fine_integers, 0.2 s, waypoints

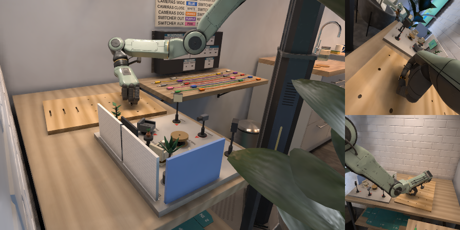R 518 256 27, -2 2 -100, -72 69 3, 2, tips 22 39 128, 25 69 131, 8 53 84, -14 48 75. Base. Camera 60 1111 397, 27 -88 -40, -95 -32 5
51832,25568,2718,12234,-28834,-441,246,2217,3911,12822,2502,6878,13051,800,5257,8440,-1350,4830,7506,0,0,0

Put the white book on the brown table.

49502,27457,3407,12359,-28779,-440,0,2317,4811,12522,2631,6025,12589,800,5257,8040,-1350,4830,7206,-10,-1,0
